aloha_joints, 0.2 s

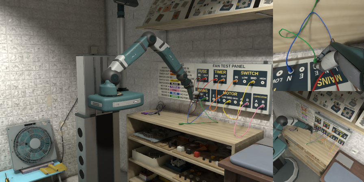R joints -76 42 96 0 -142, 254 658 164, 57 77 -29, -50 4 -87, 0, tips 15 36 124, 16 58 126, 7 45 64. Torso joints 660. Base. Camera 1241 -838 457, -75 65 -14, 66 75 -1
[-1.332, 0.734, 1.684, 0.003, -2.480, 0.00, 0.015, 0.036, 0.124, 0.016, 0.058, 0.126, 0.007, 0.045, 0.064, 0.660, 0.000, 0.000, 0.000]

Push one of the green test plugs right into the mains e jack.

[-1.331, 0.737, 1.638, 0.105, -2.480, 0.00, 0.016, 0.043, 0.122, 0.017, 0.050, 0.123, 0.007, 0.045, 0.063, 0.660, 0.000, 0.000, 0.000]
